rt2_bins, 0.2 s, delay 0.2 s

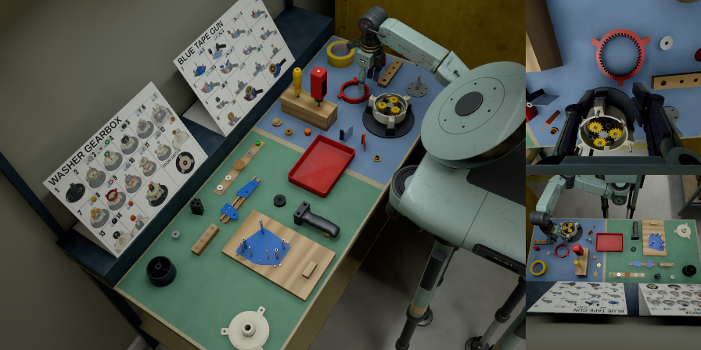R 569 -401 101, -1 1 -100, -11 -99 -1, 61. Base. Camera 39 795 1343, 40 -45 -80, -82 -56 -10

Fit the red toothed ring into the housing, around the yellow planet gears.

0 139 124 112 127 127 126 8 128 128 128
